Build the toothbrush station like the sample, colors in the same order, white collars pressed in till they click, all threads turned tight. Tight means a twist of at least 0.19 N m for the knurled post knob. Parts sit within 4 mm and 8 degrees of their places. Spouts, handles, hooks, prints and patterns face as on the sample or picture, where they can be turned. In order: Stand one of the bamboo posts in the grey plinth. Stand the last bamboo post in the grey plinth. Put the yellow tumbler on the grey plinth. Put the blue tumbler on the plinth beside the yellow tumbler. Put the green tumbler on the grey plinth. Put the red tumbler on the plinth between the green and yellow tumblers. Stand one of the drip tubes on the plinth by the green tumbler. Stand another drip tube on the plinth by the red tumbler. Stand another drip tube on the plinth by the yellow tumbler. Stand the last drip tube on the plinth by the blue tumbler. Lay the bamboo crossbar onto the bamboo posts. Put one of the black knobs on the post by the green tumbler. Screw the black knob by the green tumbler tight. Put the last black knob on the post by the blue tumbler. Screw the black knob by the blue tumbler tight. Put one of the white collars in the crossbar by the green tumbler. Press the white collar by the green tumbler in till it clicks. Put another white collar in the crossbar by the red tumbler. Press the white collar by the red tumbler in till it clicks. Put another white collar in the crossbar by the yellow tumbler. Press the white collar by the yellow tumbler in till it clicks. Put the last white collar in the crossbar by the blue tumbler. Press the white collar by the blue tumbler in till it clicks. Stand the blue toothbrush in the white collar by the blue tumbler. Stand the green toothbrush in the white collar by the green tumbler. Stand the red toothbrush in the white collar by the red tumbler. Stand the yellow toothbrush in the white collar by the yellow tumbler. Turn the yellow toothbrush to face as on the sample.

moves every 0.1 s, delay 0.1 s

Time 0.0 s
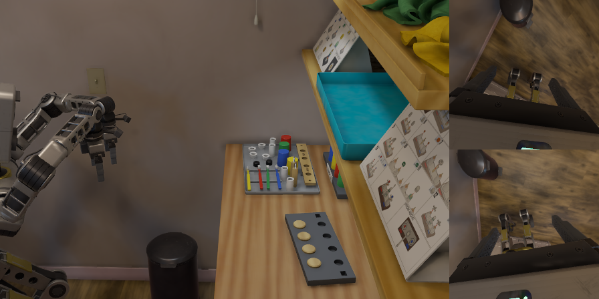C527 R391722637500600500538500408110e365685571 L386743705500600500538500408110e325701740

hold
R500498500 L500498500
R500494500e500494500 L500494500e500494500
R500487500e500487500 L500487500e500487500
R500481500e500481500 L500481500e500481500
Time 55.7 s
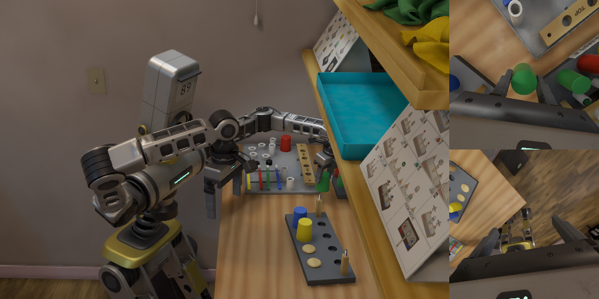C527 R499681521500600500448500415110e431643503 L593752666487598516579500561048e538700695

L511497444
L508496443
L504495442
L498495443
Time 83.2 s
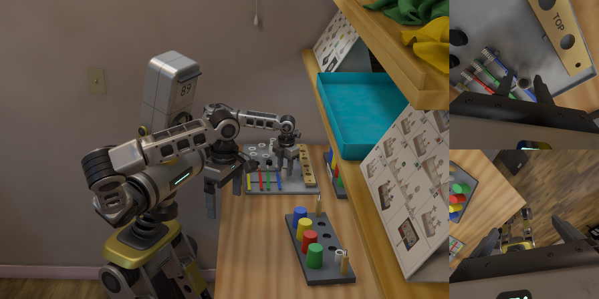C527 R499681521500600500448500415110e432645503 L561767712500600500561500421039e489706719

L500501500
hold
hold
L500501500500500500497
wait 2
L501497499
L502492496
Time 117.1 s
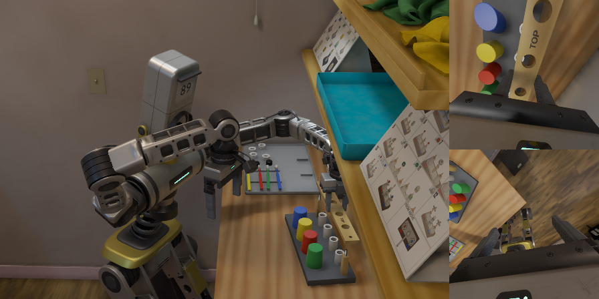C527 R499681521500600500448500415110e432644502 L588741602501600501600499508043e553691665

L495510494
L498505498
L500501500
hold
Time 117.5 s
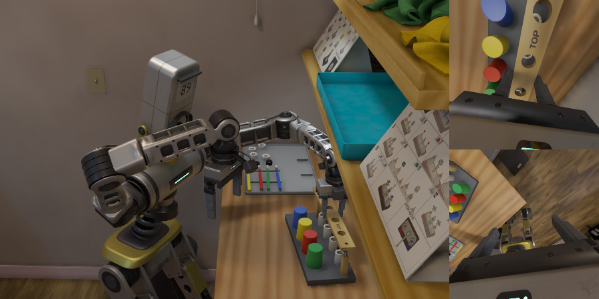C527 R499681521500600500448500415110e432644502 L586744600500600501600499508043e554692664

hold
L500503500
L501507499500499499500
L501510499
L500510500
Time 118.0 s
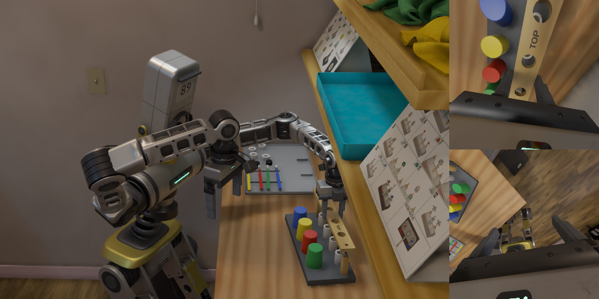C527 R499681521500600500448500415110e432644502 L587746600501600501600499509043e554693664

L500512500
L500514500
L500511500
L500507500
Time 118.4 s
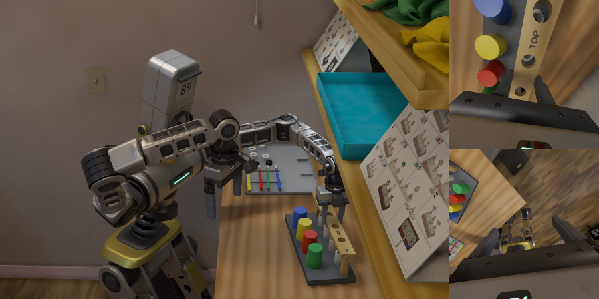C527 R499681521500600500448500415110e432644502 L587751600501600501600499509043e554695664

hold
hold
hold
L500501500500500501510
L500499500500500500508
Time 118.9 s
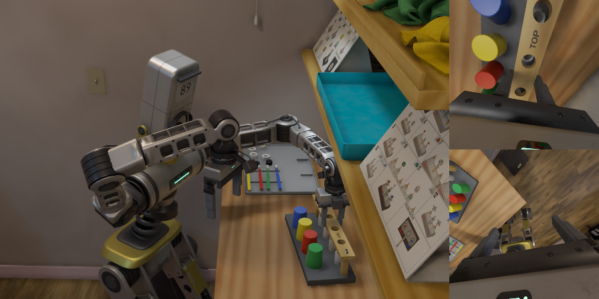C527 R499681521500600500448500415110e432644502 L587752600501600500600499509043e554695664

L499495502500500500500
L498489505
L496486512500499500500
L493485521500498500491
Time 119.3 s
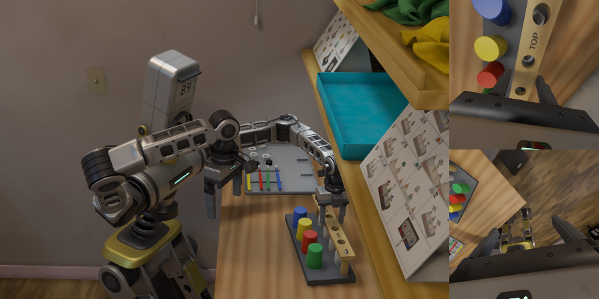C527 R499681521500600500448500415110e432644502 L586749601501600500600499509051e553694667

L489487535500498500500
L484490547500498500500
L482493554500497500500
L483496555500496501500
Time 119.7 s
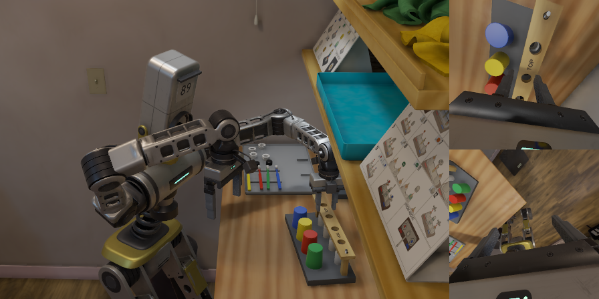C527 R499681521500600500448500415110e432644502 L581744618501600500599499513042e546694684

L483500555500496501500
L483502555500497501500
L483503556500497500500
L484504556500497500500
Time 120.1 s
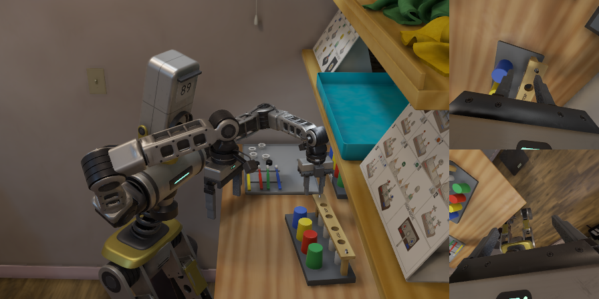C527 R499681521500600500448500415110e432644502 L575744642501600500598499518042e531699702

L484505555501497501500
L484506555501497501500
L484506555500496500500e457512519
L484507555500496500500e457515516
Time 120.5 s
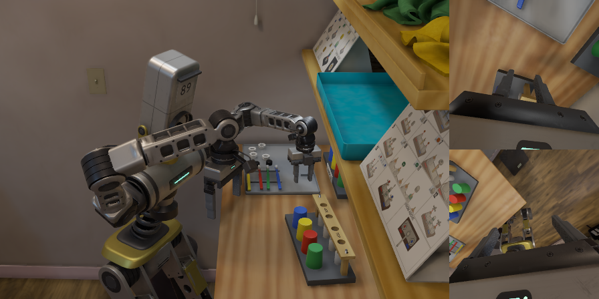C527 R499681521500600500448500415110e432644502 L569746665501600500597499522042e513703713

L483508555500497500500
L483508555501497501500
L483508555501497501500
L483509555500496500500
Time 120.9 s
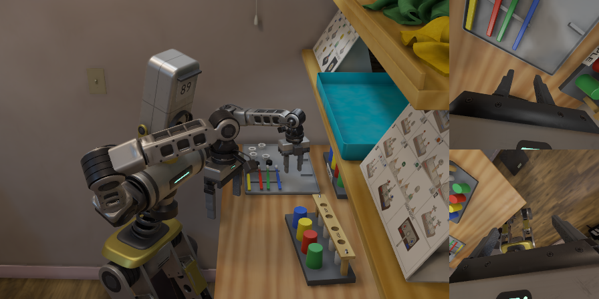C527 R499681521500600500448500415110e431644502 L563749689500600500596500527042e496708718

L483509555500496500500e470508502
L483509554500497500500
L483511554501497500500
L483512554501497500500
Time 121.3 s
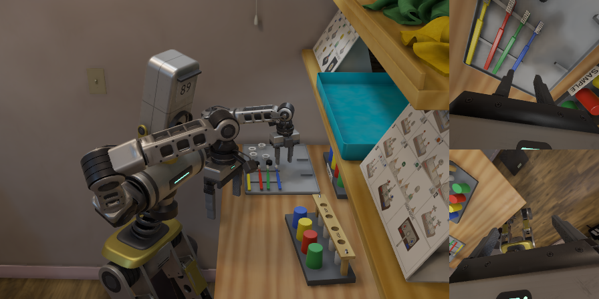C527 R499681521500600500448500415110e432644502 L557753713500600499595500532042e484710719

L483513554500497500500e487503499
L483514552500497500500e491504499
L485518546501497500500e494504499
L488520538501497500500
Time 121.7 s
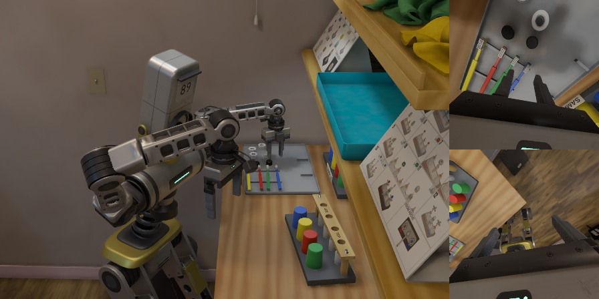C527 R499681521500600500448500415110e432644502 L550759736500600499593500536042e480711719

L493520525
L497517513
L499511505
hold
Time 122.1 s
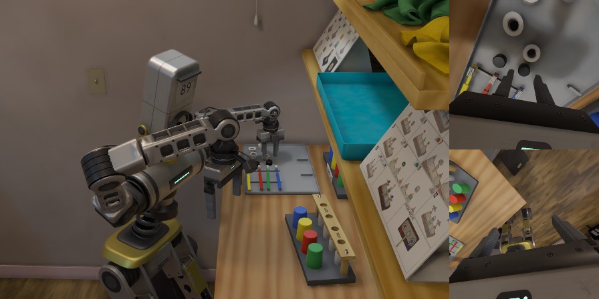C527 R499681521500600500448500415110e432644502 L548767745500600500592500538042e481712719

L500501500
hold
hold
hold
L499507499
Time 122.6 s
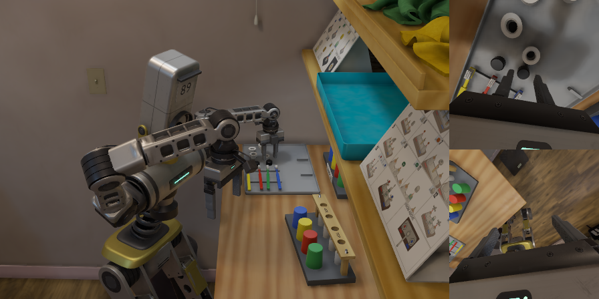C527 R499681521500600500448500415110e432644502 L548768745500600500592500538042e480712719

L499513498
L500514499
L500512500500500501483e502506499
L500508500
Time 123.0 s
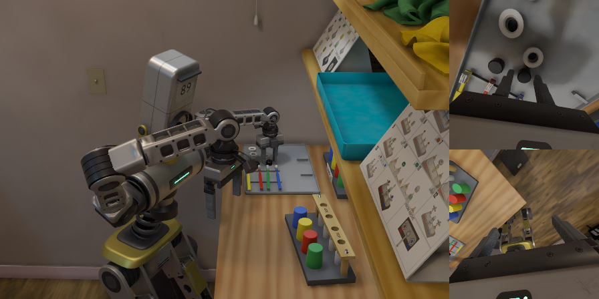C527 R499681521500600500448500415110e432644502 L547773745500600500592500538030e481714719

hold
L500503500
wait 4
L501499499
L501493497500499500500
L502485492500497500500
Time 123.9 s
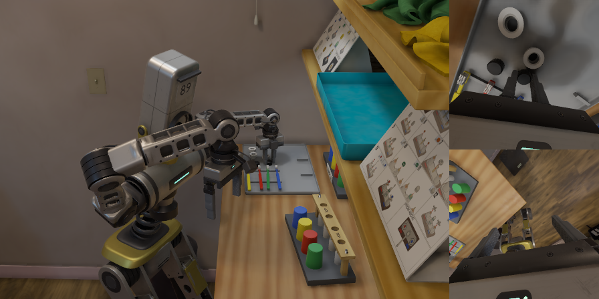C527 R499681521500600500448500415110e432644502 L548773745499600500592501538027e481713719

L502479485500494500500
L505477473500490500500
L508477462500487500500e498499500
L510477454500484500500e501501500
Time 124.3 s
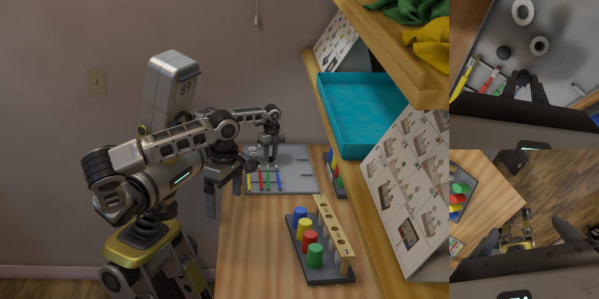C527 R499681521500600500448500415110e432644502 L549764736500600500588500548027e479712719

L510477450500482500500
L509478447500482500500e506489502
L508478447499482500500e510487502
L508478447499481500500e514484502
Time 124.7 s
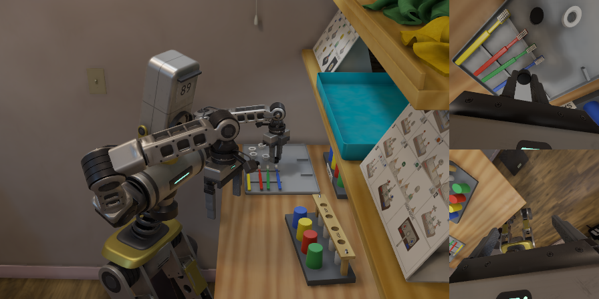C527 R499681521500600500448500415110e432644502 L552755714500600501573500569027e481709720

L508478447499481500500e517483502
L507478446499481500500e522482501
L507478446500481500500e527487500
L507479447500481500500e534494497
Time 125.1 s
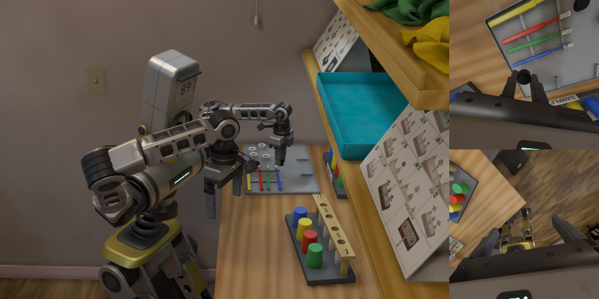C527 R499681521500600500448500415110e432644502 L554745692500600500551500586027e491702720

L508480446499481500500
L508483445499481500500
L508487445499480501500
L508490444500480500500
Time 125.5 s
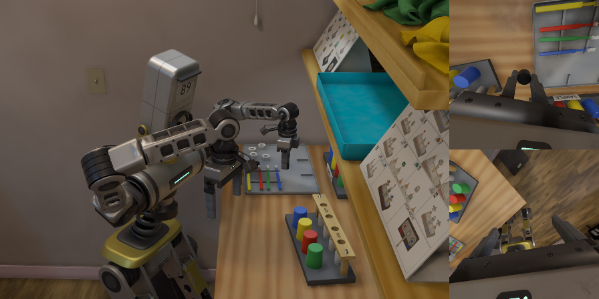C527 R499681521500600500448500415110e432644502 L556737668500600500526500596027e508700715

L509493443500480500500
L509498442499480500500
L509501443499479500500
L509504443500479500500
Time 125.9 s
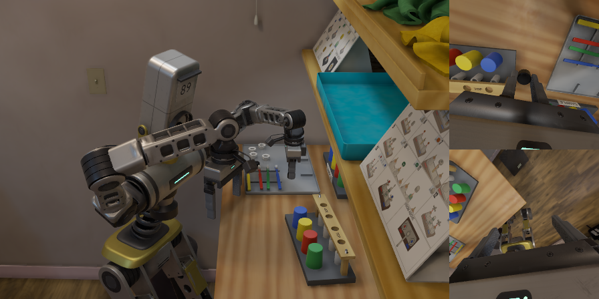C527 R499681521500600500448500415110e432644502 L559735644500600500497500600027e529699703

L510507443500480500500e542497461
L510510444499480500500e537496460
L510511445499480499500e533497458
L510513445500480500500
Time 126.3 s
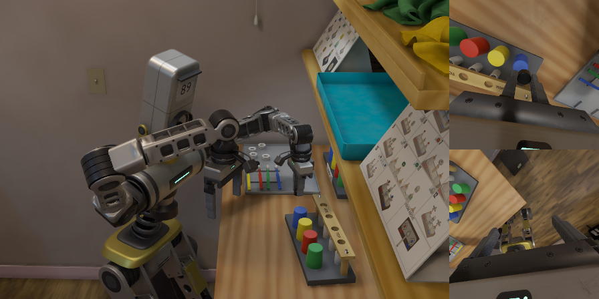C527 R499681521500600500448500415110e432644502 L562738620499600500468500595027e545698685

L511514444500480500500
L511515445499481500500
L512515445499481499500
L514513446500480499500
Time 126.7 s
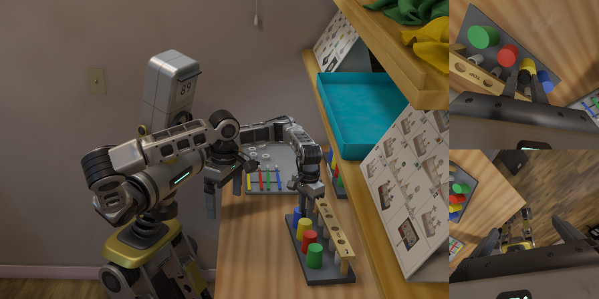C527 R499681521500600500448500415110e432644502 L566745593499600500440500580027e555699663

L516511446500480500500
L520507448499481500500
L523502452499481499500
L527492462500483499500
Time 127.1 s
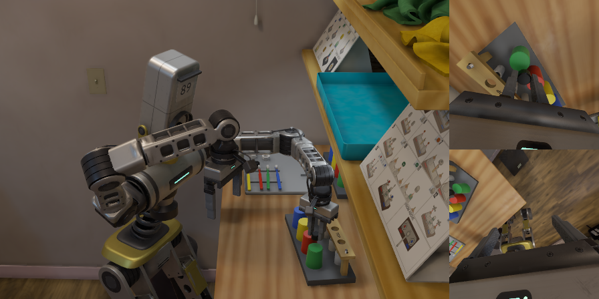C527 R499681521500600500448500415110e432644502 L572748573499600500422499563027e557700640

L530484473500486499500
L532480485499488500500
L531481493499489500500
L525492497500491499500
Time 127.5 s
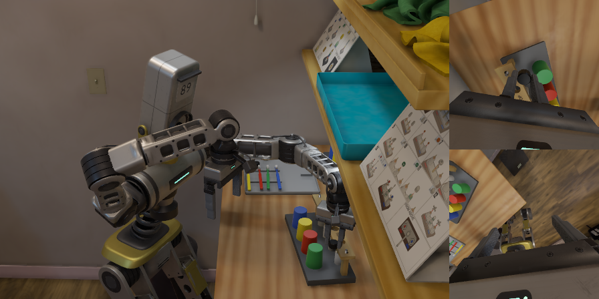C527 R499681521500600500448500415110e432644502 L584742562499600500411499545027e554696626

L517504498500494499500
L510508499
L504506500
hold
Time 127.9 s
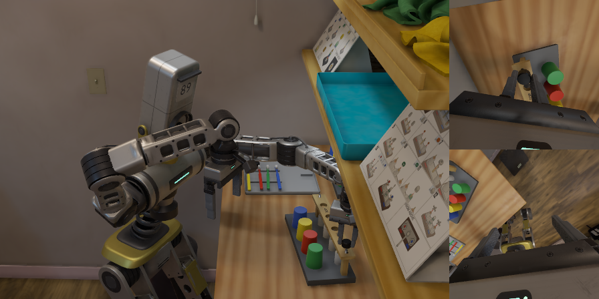C527 R499681521500600500448500415110e432644502 L590743561500600500408500538027e553696622

hold
hold
L501504501
L501508501
